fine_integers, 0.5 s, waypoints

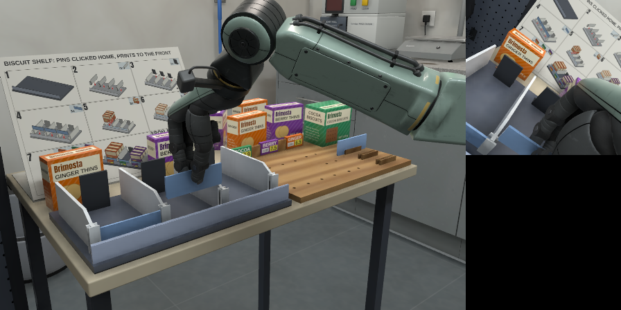R 514 347 902, 4 0 -100, 99 12 3, 0, tips 20 48 148, 31 64 150, 8 65 150, -14 51 68. Base. Camera -114 630 1151, 83 -47 -31, -50 -87 -1
51376,34681,90176,20669,23296,350,0,1964,4753,14824,3117,6428,15009,832,6479,14965,-1381,5094,6780,0,0,0

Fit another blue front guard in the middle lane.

51474,34669,89096,20859,23159,595,0,2149,6194,14310,2862,5656,14719,731,5790,14679,-1379,5098,6772,1,0,0
